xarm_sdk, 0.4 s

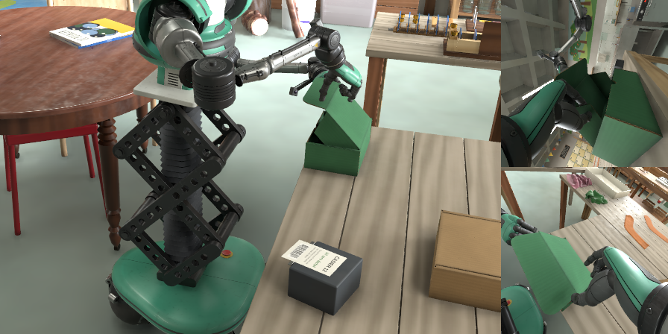R 451 -77 1009, -25 19 -95, 85 52 -12, 45, tips 15 6 125, 15 88 125, 6 43 74, -10 40 66, -21 39 60. L 425 90 918, 68 -59 -44, 23 74 -63, 0, tips 16 -37 123, 17 -53 124, 6 -45 63, -10 -43 56, -22 -42 51. Base. Camera 669 -1776 1710, -23 85 -48, 96 27 3
right.set_servo_cartesian([451.1, -76.9, 1008.9, -173.0, -16.6, 119.5])
right.set_gripper_position(397)
right.move_thumb(15.0, 5.8, 124.8)
right.move_index(15.2, 87.9, 125.5)
right.move_middle(6.1, 43.3, 74.3)
right.move_ring(-9.6, 40.4, 65.9)
right.move_little(-21.0, 39.4, 59.9)
left.set_servo_cartesian([425.0, 89.6, 917.9, -125.2, 39.7, -155.2])
left.set_gripper_position(0)
left.move_thumb(15.6, -37.3, 122.9)
left.move_index(16.7, -53.0, 123.7)
left.move_middle(6.4, -44.7, 62.8)
left.move_ring(-10.0, -43.3, 55.8)
left.move_little(-21.9, -42.3, 50.6)
base.move(0.0, 0.0, 0.0)

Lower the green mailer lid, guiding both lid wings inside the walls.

right.set_servo_cartesian([433.1, -32.3, 1012.2, -159.4, -12.3, 105.4])
right.set_gripper_position(489)
right.move_thumb(15.2, -1.3, 124.8)
right.move_index(15.2, 93.6, 125.5)
right.move_middle(6.3, 43.3, 74.0)
right.move_ring(-9.6, 40.6, 65.8)
right.move_little(-21.6, 39.4, 59.1)
left.set_servo_cartesian([425.4, 89.0, 917.3, -124.9, 39.6, -155.3])
left.move_thumb(20.7, -48.0, 119.6)
left.move_index(18.5, -42.6, 119.4)
left.move_middle(6.3, -44.6, 62.6)
left.move_ring(-10.2, -43.0, 56.0)
left.move_little(-21.5, -42.3, 50.5)
base.move(0.0, 0.1, 0.0)
